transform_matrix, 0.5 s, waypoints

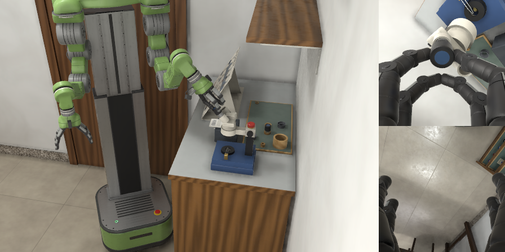R 372 -269 125, 0 0 -100, 0 100 0, 126, tips 18 -74 147, 18 74 147, -18 74 147, -18 -74 147. L 560 345 301, 32 55 -77, -88 -12 -45, 23, tips 18 19 145, 18 -20 146, -18 -5 141, -18 5 141. Base. Camera 1938 -200 1155, -81 24 -54, 29 96 -1
right matrix: -1.000 0.000 -0.002 0.372 0.000 1.000 0.001 -0.269 0.002 0.001 -1.000 0.125; gripper: 0.126; thumb: 0.018 -0.074 0.147; index: 0.018 0.074 0.147; middle: -0.018 0.074 0.147; ring: -0.018 -0.074 0.147
left matrix: 0.342 -0.885 0.317 0.560 -0.826 -0.122 0.550 0.345 -0.448 -0.450 -0.772 0.301; gripper: 0.023; thumb: 0.018 0.019 0.145; index: 0.018 -0.020 0.146; middle: -0.018 -0.005 0.141; ring: -0.018 0.005 0.141
base: 0.000 0.000 0.000

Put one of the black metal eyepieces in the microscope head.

right matrix: -1.000 0.000 -0.002 0.372 0.000 1.000 0.000 -0.269 0.002 0.000 -1.000 0.125
left matrix: 0.342 -0.884 0.318 0.562 -0.826 -0.122 0.551 0.349 -0.448 -0.451 -0.772 0.296; gripper: 0.008; thumb: 0.019 -0.013 0.129; index: 0.019 0.025 0.119; middle: -0.018 0.022 0.124; ring: -0.018 -0.022 0.124
